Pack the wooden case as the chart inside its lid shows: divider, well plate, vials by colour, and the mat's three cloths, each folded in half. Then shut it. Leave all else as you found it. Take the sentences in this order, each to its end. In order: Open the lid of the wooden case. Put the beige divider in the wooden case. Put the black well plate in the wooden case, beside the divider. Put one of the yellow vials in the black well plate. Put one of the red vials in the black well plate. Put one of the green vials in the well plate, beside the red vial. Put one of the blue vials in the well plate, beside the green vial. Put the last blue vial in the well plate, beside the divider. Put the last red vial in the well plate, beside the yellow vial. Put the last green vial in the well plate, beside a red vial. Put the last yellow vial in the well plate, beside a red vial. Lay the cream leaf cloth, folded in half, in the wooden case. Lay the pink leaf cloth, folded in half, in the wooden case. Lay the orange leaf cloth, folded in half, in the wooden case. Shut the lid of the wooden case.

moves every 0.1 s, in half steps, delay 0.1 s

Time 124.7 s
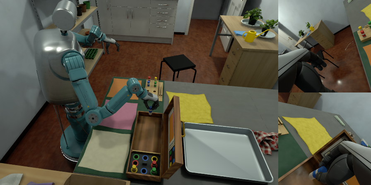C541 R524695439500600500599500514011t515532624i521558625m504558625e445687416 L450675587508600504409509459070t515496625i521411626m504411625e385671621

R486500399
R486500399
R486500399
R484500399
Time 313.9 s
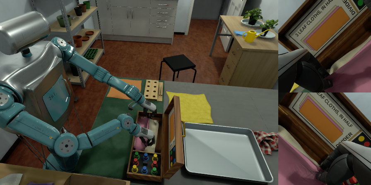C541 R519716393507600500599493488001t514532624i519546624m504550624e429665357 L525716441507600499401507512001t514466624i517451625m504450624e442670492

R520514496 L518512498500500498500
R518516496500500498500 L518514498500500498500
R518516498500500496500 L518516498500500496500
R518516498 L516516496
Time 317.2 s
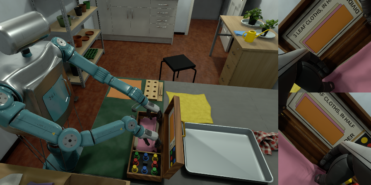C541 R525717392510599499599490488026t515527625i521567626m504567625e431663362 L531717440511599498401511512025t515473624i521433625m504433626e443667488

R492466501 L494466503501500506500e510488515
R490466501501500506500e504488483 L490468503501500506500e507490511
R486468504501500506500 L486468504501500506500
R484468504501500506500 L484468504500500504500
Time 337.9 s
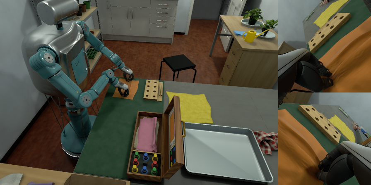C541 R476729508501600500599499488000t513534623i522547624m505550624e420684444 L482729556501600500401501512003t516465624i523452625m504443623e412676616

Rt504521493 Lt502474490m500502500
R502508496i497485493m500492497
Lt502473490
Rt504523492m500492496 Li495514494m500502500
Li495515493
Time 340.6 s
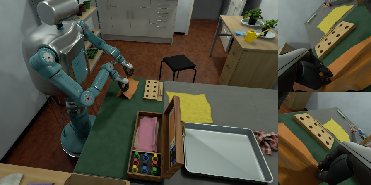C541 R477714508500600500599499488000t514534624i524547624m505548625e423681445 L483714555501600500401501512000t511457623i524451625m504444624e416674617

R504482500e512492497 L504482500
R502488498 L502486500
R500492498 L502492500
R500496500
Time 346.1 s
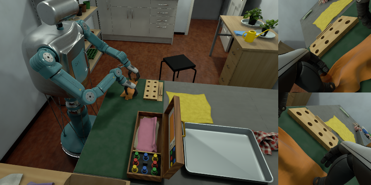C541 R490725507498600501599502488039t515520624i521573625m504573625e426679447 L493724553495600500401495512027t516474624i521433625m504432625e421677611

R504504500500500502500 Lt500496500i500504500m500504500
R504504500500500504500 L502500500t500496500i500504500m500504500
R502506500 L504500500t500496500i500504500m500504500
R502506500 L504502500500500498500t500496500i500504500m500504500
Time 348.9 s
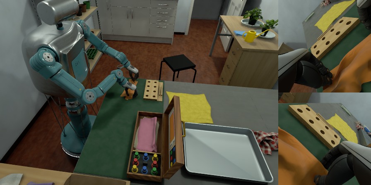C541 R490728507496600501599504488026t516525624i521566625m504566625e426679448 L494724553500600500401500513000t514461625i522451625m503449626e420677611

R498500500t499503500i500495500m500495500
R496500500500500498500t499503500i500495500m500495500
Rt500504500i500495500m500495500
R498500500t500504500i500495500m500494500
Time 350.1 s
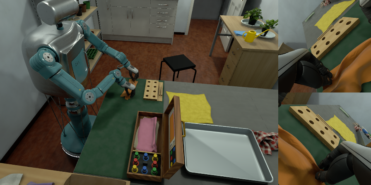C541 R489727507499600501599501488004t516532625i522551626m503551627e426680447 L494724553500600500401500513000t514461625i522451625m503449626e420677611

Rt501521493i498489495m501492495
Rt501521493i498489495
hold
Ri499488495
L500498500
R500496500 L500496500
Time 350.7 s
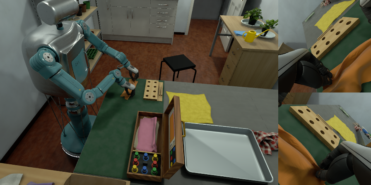C541 R488727507499600501599501488000t517535625i521551626m504549626e425680447 L494724553500600500401500513000t514461625i522451625m503449626e420677611

R498490500 L498492500
R498486500498500498500 L498488500
R496482500 L498486500
R496480502 L498484500502498500500
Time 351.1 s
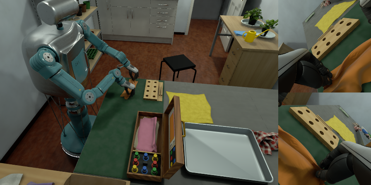C541 R488726507499600500599501488000t517535625i521551626m504549626e426680446 L494723553500600500401500513000t514461625i522451625m503449626e421676612

R498480500 L498484500
R496482500 L498484500
R496482500 L496484502
R496480500500502498500 L496484500
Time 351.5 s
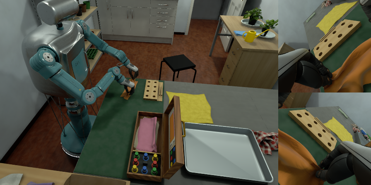C541 R487722507500600500599500488000t517535625i521551626m504549626e426679446 L493719553500600500401500512000t514461625i522451625m503449626e421676612

R496480500 L498484500
R496482500 L498484500
R496482500 L498484500
R496482500 L498484500
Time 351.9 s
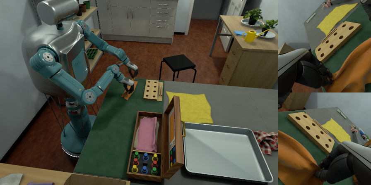C541 R486718507501600500599499487000t517535625i521551626m504549626e426679446 L493716554500600500401500512000t514461625i522451625m503449626e422675613

R496482500 L498484500
R494482501 L496484500
R494482501 L496484500
R494482501 L498484500
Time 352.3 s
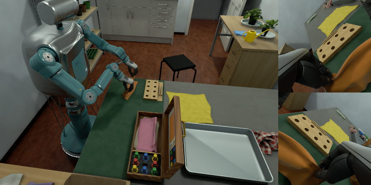C541 R486714507501600500599499487000t517535625i521551626m504549626e427679446 L492712554500600500401500512000t514461625i522451625m503449626e422674613

R494482501 L498484500
R494480501 L496484500
R496480500 L496484500
R496482500 L496484500
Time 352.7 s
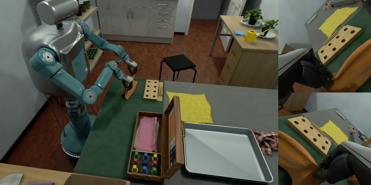C541 R484710507501600500599499487000t517535625i521551626m504549626e427678446 L491709554500600500401500512000t514461625i522451625m503449626e423674614

R494482501e508494497 L498484500
R496486500 L498488500500500498500
R498490500 L498492500
R498496500
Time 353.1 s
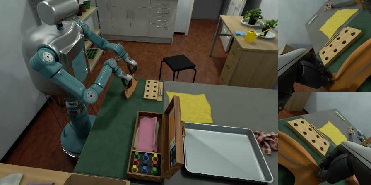C541 R483706507501600500599499487000t517536625i521551626m504549626e429677446 L491706554501600500401501512000t514461625i522451625m503449626e423673614

L500498500
hold
hold
hold
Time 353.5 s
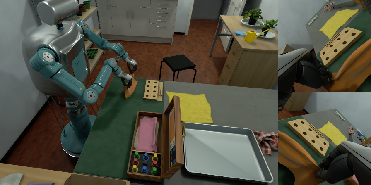C541 R483706507501600500599499487000t517536625i521551626m504549626e429677446 L491705554501600500401501512000t514461625i522451625m503449626e423673614

hold
hold
hold
hold
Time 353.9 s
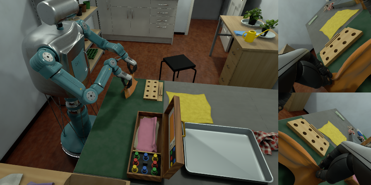C541 R483706507501600500599499487000t517536625i521551626m504549626e429677446 L491705554501600500401501512000t514461625i522451625m503449626e423673614

hold
R502496500500500498500 L502494500
R504492498 L502488498
R504488498 L502482496
R506486495500498498500 L504478496500500498500
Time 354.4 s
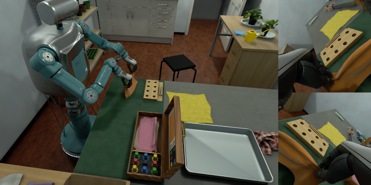C541 R484705507501600500599499487000t517536625i521551626m504549626e429677446 L491704553501600500401501512000t514461625i522451625m503449626e424673614

R506484497 L504476496
R506484495500500498500 L504476496
R506484497 L504476496500500498500
R506486495500500498500 L504476496
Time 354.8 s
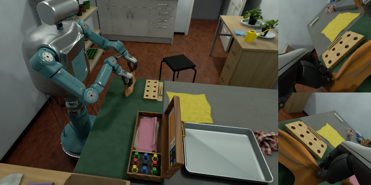C541 R485701506503600499599497488000t517536625i521551626m504549626e430676445 L492699552502600500401502512000t514461625i522451625m503449626e426672613

R506486497 L504476496
R507484495500500498500 L504476496500502498500
R508484497 L504476496
R506484495500500498500 L504476498498500498500
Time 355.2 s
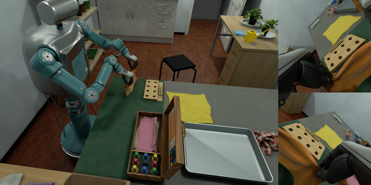C541 R486698505504600499599496488000t517536625i521551626m504549626e431675445 L492694551504600500401504512000t514461625i522451625m503449626e429671613

R506484495 L504476496
R506486495500500498500 L504478496e514490498
R504490498 L502482496
R504492498 L502488498500500498500
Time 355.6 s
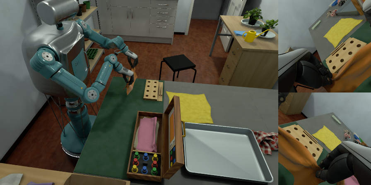C541 R487695505505600499599495488000t517536625i521551626m504549626e432674445 L493689551504600499401504512000t514461625i522451625m503449626e431670612

hold
hold
L500498500
hold
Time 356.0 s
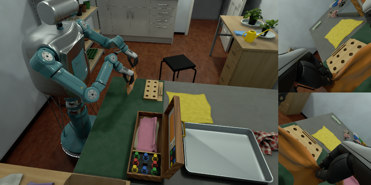C541 R488694504505600499599495488000t517536625i521551626m504549626e433673445 L493688550505600499401505512000t514461625i522451625m503449626e432669612

hold
hold
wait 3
B500496500
B500487500
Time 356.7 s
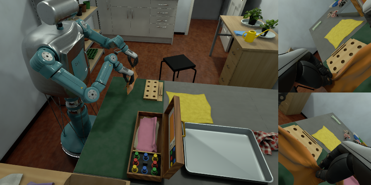C541 R488694504505600499599495488000t517536625i521551626m504549626e433673445 L493687550505600499401505512000t514461625i522451625m503449626e432669612

B500475500
L500500496502500500500 B500463500
B500453500
B500445500
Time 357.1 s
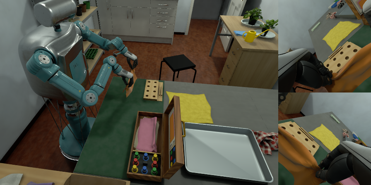C541 R487694495505600499599495488000t517536625i521551626m504549626e431673435 L492688541505600499401505512000t514461625i522451625m503449626e431669602

B500440500
B500438499
B500438499
B500441500
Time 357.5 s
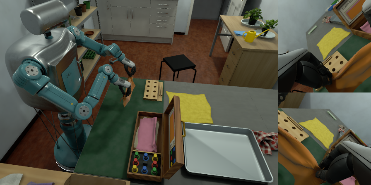C541 R483694469505600499599495488000t517536625i521551626m504549626e428673409 L489687515505600499401505512000t514461625i522451625m503449626e428669576

B500446500
B500453500
B500462500
B500474500
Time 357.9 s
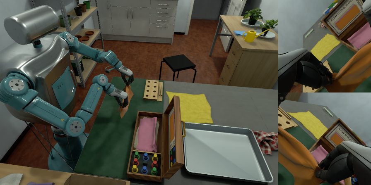C541 R480694444505600500599495488000t517536625i521551626m504549626e425673385 L486687490505600499401505512000t514461625i522451625m503449626e425669552

B500486500
hold
R500500504
hold
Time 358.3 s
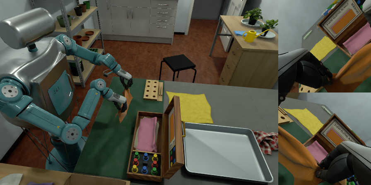C541 R479694436505600500599495488000t517536625i521551626m504549626e424673377 L485687483505600499401505512000t514461625i522451625m503449626e424669544

hold
hold
hold
hold
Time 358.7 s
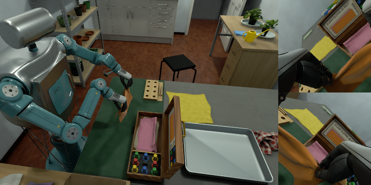C541 R479694437505600499599495488000t517536625i521551626m504549626e424673377 L485687483505600499401505512000t514461625i522451625m503449626e424669544

R501498488 L501498488
R499496474 L499496474
R501496460 L499494460
R503494453 L503494451
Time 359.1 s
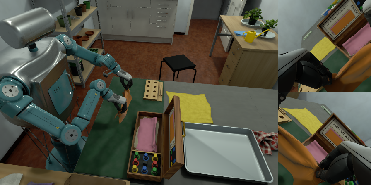C541 R479694433505600499599495488000t517536625i521551626m504549626e424673375 L485687479505600499401505512000t514461625i522451625m503449626e425670542

R504494449 L506494449
R506494449 L506494451
R508494451 L506494451
R510492450 L510492450
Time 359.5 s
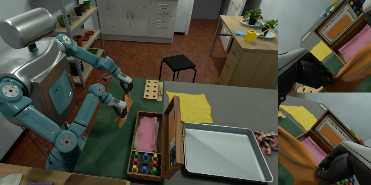C541 R481692423505600499599495488000t517536625i521551626m504549626e422674367 L486686469505600499401505512000t514461625i522451625m503449626e431672532

R513492452 L510494450
R515492452e496488462 L513492452
R517492452e496486462 L515492452
R519492452e496488466 L519492454
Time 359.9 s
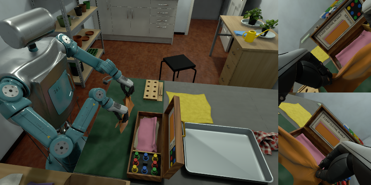C541 R483691413505600499599495488000t517536625i521551626m504549626e420672359 L489684459505600499401505512000t514461625i522451625m503449626e436672522

R521492453e495490470 L521492455
R523492457e497488474 L523492457
R527494459 L527494459
R532498460 L532496460
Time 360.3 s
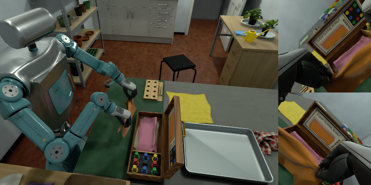C541 R488689403505600499599495488000t517536625i521551626m504549626e420669353 L494682449505600499401505512000t514461625i522451625m503449626e441670513

R536498466 L536498466
R541500471 L539500471
R544502477 L544502477e522474485
R544506481 L544506481e526468495
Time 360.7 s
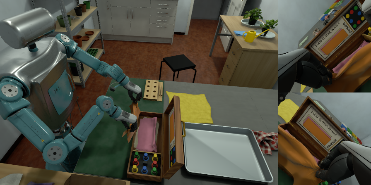C541 R496689396505600499599495488000t517536625i521551626m504549626e421667350 L502682442505600500401505512000t514461625i522451625m503449626e445667505

R541518487 L543518489e516478496
R536532494 L536532494
R530540497500500498500 L530540497
R526542497 L526542497500500496500
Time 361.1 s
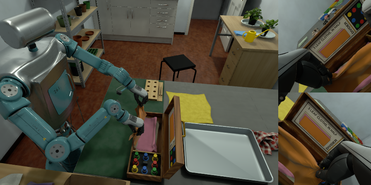C541 R505694394505600499599495488000t517536625i521551626m504549626e423666352 L510687440505600500401505512000t514461625i522451625m503449626e448663504

R518534498500500496500 L518534498
R512524499 L512524499
L506510499498500498500
R502504500
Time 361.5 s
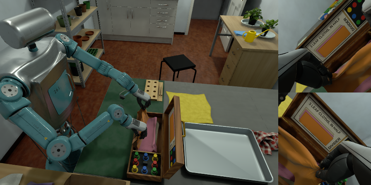C541 R508700393507600499599493488000t517536625i521551626m504549626e423667354 L514694439506600499401506512000t514461625i522451625m503449626e447664503

L500500500500500498500
hold
hold
hold
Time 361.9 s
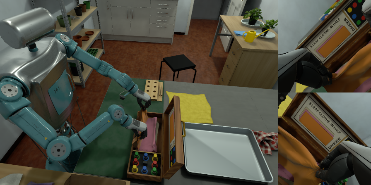C541 R508700393507600499599493488000t517536625i521551626m504549626e422667354 L514694439507600499401507512000t514461625i522451625m503449626e447665503

hold
hold
R500498502
hold
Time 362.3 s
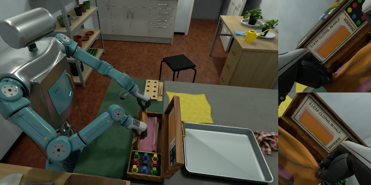C541 R508700393507600499599493488000t517536625i521551626m504549626e422667354 L514694439507600499401507512000t514461625i522451625m503449626e447665503

hold
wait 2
R504506500 L504506500
R508510497 L510512499
R512516497500502498500 L516518498
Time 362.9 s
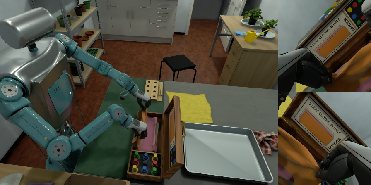C541 R509701394507600499599493488000t517536625i521551626m504549626e423667354 L514694439507600499401507512000t514461625i522451625m503449626e447665503

R516518496 L518520498
R516520498 L518522500
R516518498 L520524498
R516518498 L520524498
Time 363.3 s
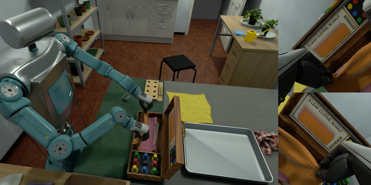C541 R512704393507600499599492487000t517536625i521551626m504549626e423668356 L518698439507600499401507512000t514461625i522451625m503449626e447665501

R516518496500500498500 L520522498
R516518496 L520522498
R516518496 L518522498
R518518498 L518522498500500498500
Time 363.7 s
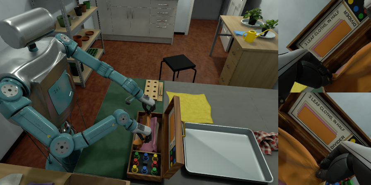C541 R515708392508600499599492487000t517536625i521551626m504549626e424668358 L522703439507600499401507512000t514461625i522451625m503449626e447664498

R518518498 L520522498
R518518496 L520522498
R518516496500500498500 L520522498500500498500
R518514498 L520522498
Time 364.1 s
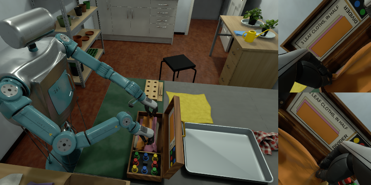C541 R519712392508600499599492487000t517536625i521551626m504549626e426667361 L526708438508600499401508512000t514461625i522451625m503449626e448663495

R518516496500500498500 L520522498500500498500
R520516496500500496500 L520522498500500496500
R520516496 L522520499
R520512498 L522518498
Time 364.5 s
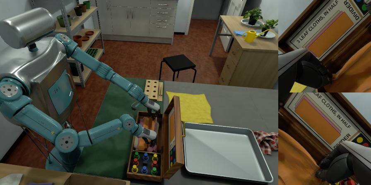C541 R523715391510600499599490487000t517536625i521551626m504549626e428666363 L531713438509600499401509512000t514461625i522451625m503449626e448662491

R520510498 L522518498
R518508498 L518514498
R512506499 L514508498e508482485
R506502499 L508502499e507488495
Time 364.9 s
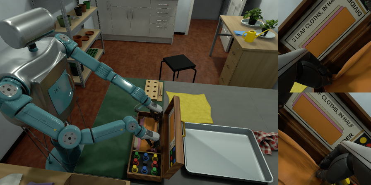C541 R527718390510599499599490487000t517536625i521551626m504549626e430664367 L535717437510600499401510512000t514461625i522451625m503449626e449658485

Le502496500
hold
hold
hold
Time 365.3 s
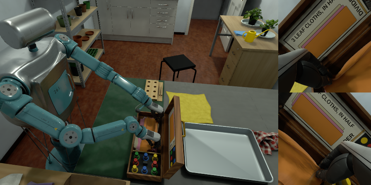C541 R528718390511599499599489487000t517536625i521551626m504549626e431664368 L536717437510599499401510512000t514461625i522451625m503449626e450657484

R498502500 Lt503480493
R498502500500498500500t499512496i499495498m500499498 L498502498t503487495i498504498m501501498
R496500500t499500498i500507500m500509499 L496502498t502502498i499491500m501491499e503498508
Rt498492499i500515500m500517500 L494500501t502511499i499488500m501486500e504500516
R496500502t498489500i500517500m500516500 L496498502t502513499i499482500m500485500e501500512
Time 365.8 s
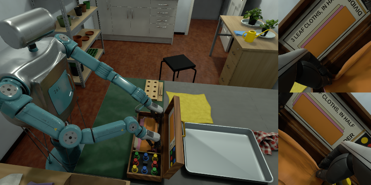C541 R527718390511599499599489488001t517537624i521553626m504552625e430664367 L535717437510599499401510512000t514461625i522449626m504447625e450657485

R496500502i500511500m500510500 L496500500498500500500t500511501i500487500m500491501
R496496500t500496501i500503500m500503500 L496498500i500493500m500497500
R498494500 L496496500t500501500i500499500
R498490500t500501500m500499500 L498492500
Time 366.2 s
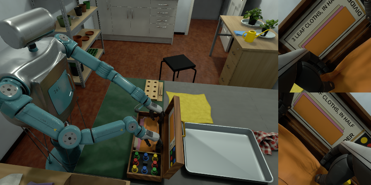C541 R526718391511599499599489488027t515526624i521568626m504568625e430665366 L535717437510599498401510512026t515474625i521433625m504433625e450657487

R498486500 L498488500
R498478500 L496480500
R498470500e502490486 L494474501
R494464501 L492466501
